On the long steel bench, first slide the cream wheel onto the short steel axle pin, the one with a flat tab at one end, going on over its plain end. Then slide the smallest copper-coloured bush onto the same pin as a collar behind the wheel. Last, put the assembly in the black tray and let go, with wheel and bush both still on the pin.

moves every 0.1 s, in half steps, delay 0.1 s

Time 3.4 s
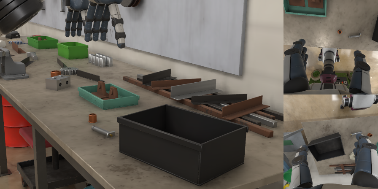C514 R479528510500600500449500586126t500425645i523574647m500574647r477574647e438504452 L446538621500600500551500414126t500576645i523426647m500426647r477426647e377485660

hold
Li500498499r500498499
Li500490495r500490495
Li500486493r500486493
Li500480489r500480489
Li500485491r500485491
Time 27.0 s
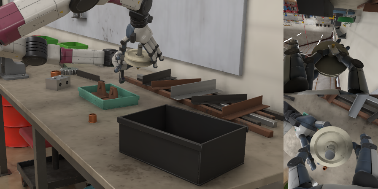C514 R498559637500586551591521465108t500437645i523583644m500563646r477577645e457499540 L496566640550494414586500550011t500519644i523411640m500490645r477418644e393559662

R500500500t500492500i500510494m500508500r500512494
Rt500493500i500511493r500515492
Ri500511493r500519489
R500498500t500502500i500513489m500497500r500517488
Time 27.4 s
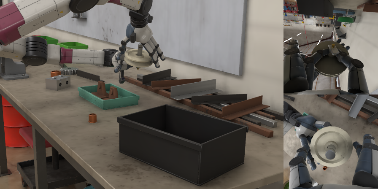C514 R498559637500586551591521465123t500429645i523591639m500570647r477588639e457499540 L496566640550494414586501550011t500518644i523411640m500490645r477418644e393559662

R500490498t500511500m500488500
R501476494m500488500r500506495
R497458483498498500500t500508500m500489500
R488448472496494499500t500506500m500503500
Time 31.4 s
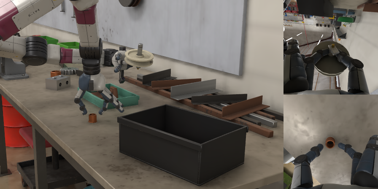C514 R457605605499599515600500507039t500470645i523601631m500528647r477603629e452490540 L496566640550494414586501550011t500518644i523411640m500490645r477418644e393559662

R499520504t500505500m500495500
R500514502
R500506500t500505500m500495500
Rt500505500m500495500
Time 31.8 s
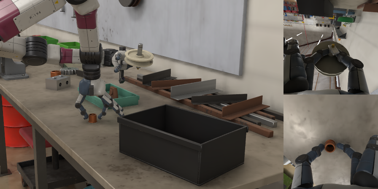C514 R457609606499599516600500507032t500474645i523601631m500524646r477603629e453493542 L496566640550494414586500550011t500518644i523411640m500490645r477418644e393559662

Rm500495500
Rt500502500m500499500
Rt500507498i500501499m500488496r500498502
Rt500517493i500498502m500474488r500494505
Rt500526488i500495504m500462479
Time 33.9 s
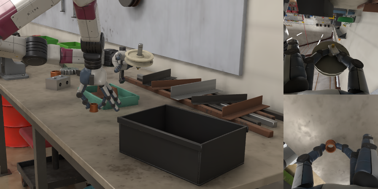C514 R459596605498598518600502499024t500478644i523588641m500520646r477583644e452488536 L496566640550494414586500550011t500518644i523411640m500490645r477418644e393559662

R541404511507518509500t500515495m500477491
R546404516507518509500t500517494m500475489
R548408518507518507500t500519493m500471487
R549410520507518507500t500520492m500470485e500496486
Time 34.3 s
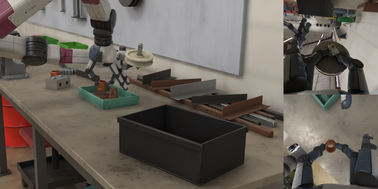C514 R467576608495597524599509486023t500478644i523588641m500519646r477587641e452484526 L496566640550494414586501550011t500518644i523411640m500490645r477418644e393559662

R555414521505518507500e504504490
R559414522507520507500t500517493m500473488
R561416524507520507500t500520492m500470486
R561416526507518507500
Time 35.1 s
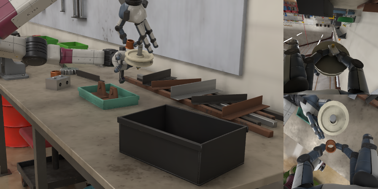C514 R492542618492594535590521462023t500479644i523588641m500519646r477588641e453486531 L496566640550494414586501551011t500518644i523411640m500490645r477418644e393560662

R519484507502504500500t500523490m500465482
Rt500517494m500473488
Rt500511496i500499501m500482493r500499500
Rt500510497m500483494r500500499
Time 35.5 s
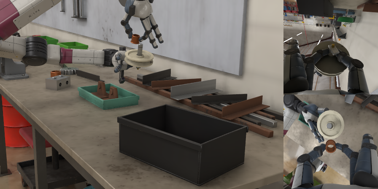C514 R496539620492593536589523460023t500479644i523588641m500519646r477588641e453488535 L496566640550494414586501550011t500518644i523411640m500490645r477418644e393560662

Ri500500499
R505498509
R511498522
R517500541
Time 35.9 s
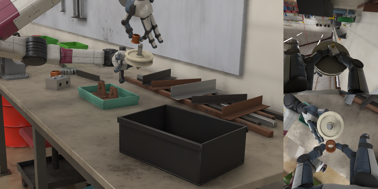C514 R496538621493593536589523460024t500478645i523584643m500519646r477583644e453489536 L496566640550494414586500550011t500518644i523411640m500490645r477418644e393560662

R523500555
R520502552t500512496m500481493r500506496
R514506541t500515494m500477490
R506512523
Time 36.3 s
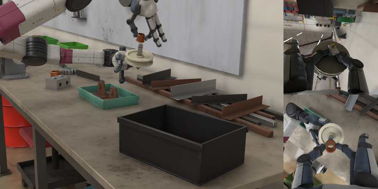C514 R501539631492593536589523460024t500478645i523583644m500519646r477583644e451498552 L496566640550494414586501550011t500518644i523411640m500490645r477418644e393560662

R500516512t500512496m500481493r500505497
R499518506t500511496m500482493
R497516504 Lm500534477
R497514504
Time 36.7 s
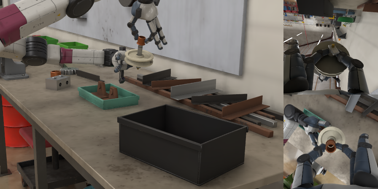C514 R501542634492593536589523460024t500478644i523583644m500520646r477587641e451503557 L496566640550494414586500550011t500518644i523411640m500490645r477418644e393560662

R498508502
R500506500
hold
R500500500
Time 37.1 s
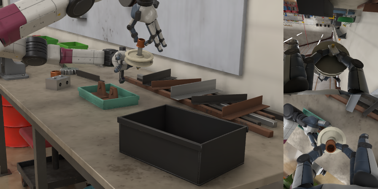C514 R501544634493593536589522460024t500478644i523583644m500520646r477588641e451503556 L496566640550494414586500550011t500518644i523411640m500490645r477418644e393560662

hold
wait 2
R498508502
R497516504
R495526505
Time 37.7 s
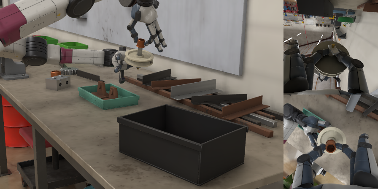C514 R500545634493593536589522460024t500478644i523583644m500520646r477588641e451503556 L496566640550494414586500550011t500518644i523411640m500490645r477418644e393560662

R495532505t500508497i500504497m500486495
R495526505t500503499i500502499m500495499
R497516504t500499500i500501500m500501500
R498506502t500498500m500502500
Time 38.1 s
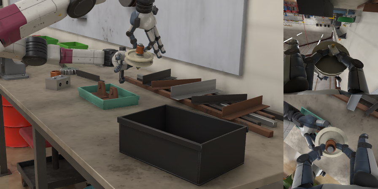C514 R500551636493593536589522460024t500477644i523583644m500520646r477588641e452503554 L496566640550494414586501550011t500518644i523411640m500490645r477418644e393560662

Rt500497500m500503500
Rt500497500m500503500
Rt500497500i500503498m500503500r500503498
Ri500511493r500506495
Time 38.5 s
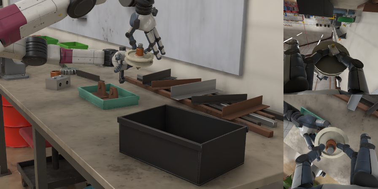C514 R499551636493593536589522460031t500474644i523584643m500524647r477588641e452503554 L496566640550494414586500550011t500518644i523411640m500490645r477418644e393560662

R500496498m500502500r500509493
R500492498i500510493r500506495
R503486496i500508494r500506495
R503482496t500503501i500509492m500495500r500511491
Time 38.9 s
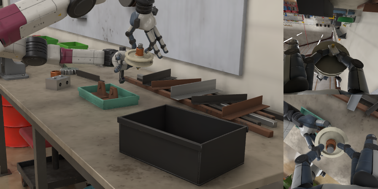C514 R500550635493593536589522460035t500473645i523595636m500526647r477592638e452503554 L496566640550494414586501550011t500518644i523411640m500490645r477418644e393560662

R501484496t500504501
R500488498t500504500m500495500
R500494498t500505500m500495500
Rt500506500m500495500
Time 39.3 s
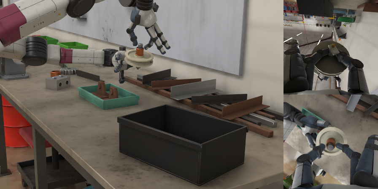C514 R500547635493593536589522460027t500476645i523599632m500521647r477601630e452502555 L496566640550494414586500550011t500518644i523411640m500490645r477418644e393560662

Rm500495500
Rt500505500m500495500
Rt500506500m500495500
Rt500506500m500495500
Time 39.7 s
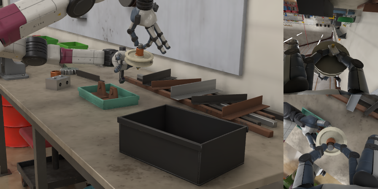C514 R500547635493593536589522460015t500482645i523599633m500515647r477602630e452503555 L496566640550494414586500550011t500518644i523411640m500490645r477418644e393560662

Rt500505498m500493497
Rt500513494i500501499m500478489r500498502
Rt500522488i500498502m500465479r500494505
Rt500524487i500495504m500463477r500492507
Rt500525487i500494504m500462477r500493506 Lt500483493m500527485
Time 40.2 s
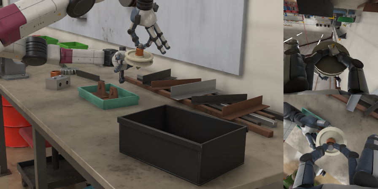C514 R500547635493593536589522460011t500484645i523597634m500514646r477600631e452503555 L496566640550494414586500550011t500518644i523411640m500490645r477418644e393560662

Ri500494504r500494505 Lt500494498m500510496
Rt500524488i500495504r500494504 Lt500501500m500499500
Ri500493504 Lt500502500m500498500
Lt500504500m500498500
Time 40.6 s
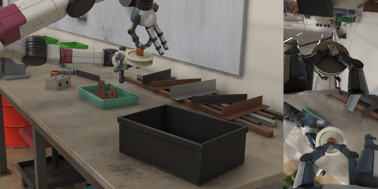C514 R500547635493593536589522460011t500485644i523591639m500514647r477592638e452502555 L496566640550494414586501550013t500519644i523411640m500489646r477418644e393560662

Rt500523488i500496502m500462476r500495503 Lt500505500m500497500
Ri500496502r500494503 Lt500515500i500494495m500483500r500490494
Ri500495502 Lt500518500i500493495m500479500r500485490
Rr500496502 Lt500518500i500492494m500478500r500485490
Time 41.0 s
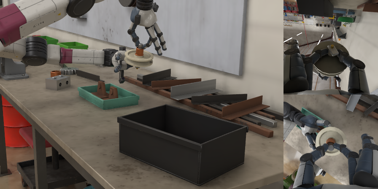C514 R500547635493593536589522460010t500486644i523584642m500514646r477586641e452502555 L496566640550494414586500550022t500524644i523410639m500484646r477417643e393560662

Ri500496502r500495502 Lt500514500i500491493m500483500r500490492
Lt500515500m500484499r500492494
R500496498t500521490i500497501m500465479r500495502 Lt500513500m500487499
R501490496t500515494i500496501m500472486r500495502 Lt500502500i500497497m500495500r500495495
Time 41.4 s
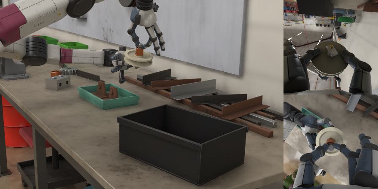C514 R500547635493593536589522460010t500486644i523579645m500514646r477580644e452503555 L496566640550494414586500550062t500541644i523400632m500462646r477403634e393560662

R503478494t500509496i500497501m500480491 L500500500t500489500i500499499m500515500r500497497
R503470492r500498501 Lt500476497i500503502m500533495r500501500
R506460489i500501500 L498500502t500468494i500505504m500544487r500503503
R509454481t500513495m500477489r500501500 L497498504t500473494i500507505m500532489r500505504
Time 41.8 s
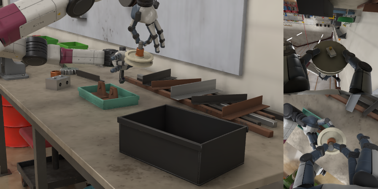C514 R501544634493593536589522460011t500485644i523576646m500514647r477576646e451502556 L496566640550494414586500550051t500538644i523401632m500469645r477402634e393560662

R514452462498500500500t500516493m500473486 L494500511t500507502i500497498m500482505r500496497
R518458438496502497500t500519492i500501500m500470484 L489502518t500518504i500494495m500468510r500495496
R522470416494502497500t500521490m500467481r500501500e520452418 L481502529
R522484404494500497500t500523488m500465478 L476502537r500495496
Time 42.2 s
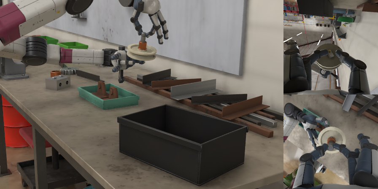C514 R504535626494594534589521459011t500484645i523577645m500513646r477577646e451499553 L495566642550494414586500550031t500527643i523406636m500478644r477403634e392560663

R525496401494500497500t500524488m500463477 L475504540i500495496
R525506397492500497500 L477504541r500497497
R523510396492500497500 L483500530
R523512398492500497500 L489500518i500496496
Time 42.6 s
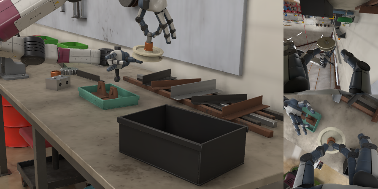C514 R509534606496595530589517458009t500485644i523578645m500512646r477578645e455490532 L490567651550494414586501551056t500537645i523402634m500464646r477399631e389560667

R523516400494500497500 Li500496497r500496497
R523520400492500497500e503496423
R523520400492500497500e502500427 Lr500497498
R523522398492502497500e501502431
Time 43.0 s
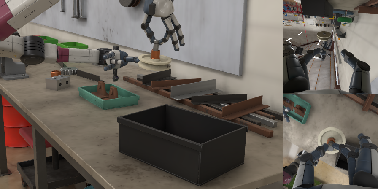C514 R514538584499596526590512457009t500485644i523578645m500512646r477578645e456487515 L488567653550494414586500550056t500538645i523399631m500464646r477398630e389559668

R522524402492502497500e499506433
R520526404492500497500e496508437
R520526406492500497500
R522528406492500497500
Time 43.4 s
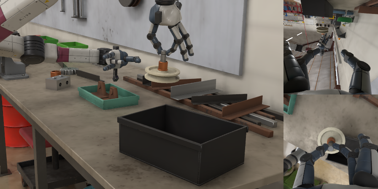C514 R519544563502598522590508456009t500485644i523578645m500512646r477578645e456489501 L488567653550494414586500550056t500538645i523397629m500464646r477398630e389559667

R522530406494500497500
R520534406494500497500
R519538410492502497500
R518538418492502497500e497522455
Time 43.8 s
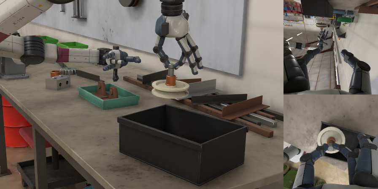C514 R524551543504598518590504456009t500485644i523578645m500512646r477578645e455491489 L488567653550494414586500550056t500538645i523397629m500464646r477398630e389559668

R514530439494500497500
R508518463
R503508484498500498500
L498500502
